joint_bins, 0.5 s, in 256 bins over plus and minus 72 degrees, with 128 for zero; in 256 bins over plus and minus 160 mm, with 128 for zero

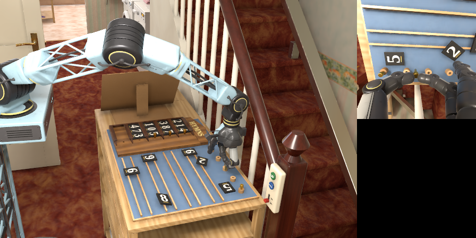R joints 35 63 41 79 -42 54 -82, 839 -144 77, 0 5 -100, -11 99 5, 6, tips 0 -17 158, 30 97 176, 0 12 160, -30 98 175. Torso joints 637. Camera 387 -1372 936, 18 87 -46, 98 -19 3

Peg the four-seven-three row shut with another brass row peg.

124 112 125 163 126 109 151 0 128 128 128 128 128 128 128 128 128 128 128 128 128
